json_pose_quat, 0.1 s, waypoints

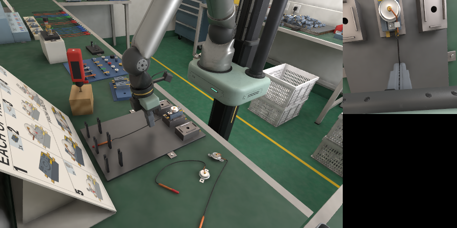R 476 154 44, -18 8 -98, 5 100 8, 0. Base. Camera 772 632 503, -50 -63 -60, -82 57 8
{"arm": {"position": [0.476, 0.154, 0.044], "rotation": [0.093, -0.022, -0.995, -0.040], "gripper": 0.000}, "base": [0.000, 0.000, 0.000]}

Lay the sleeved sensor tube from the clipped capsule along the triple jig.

{"arm": {"position": [0.476, 0.155, 0.044], "rotation": [0.106, 0.003, -0.994, -0.042]}}
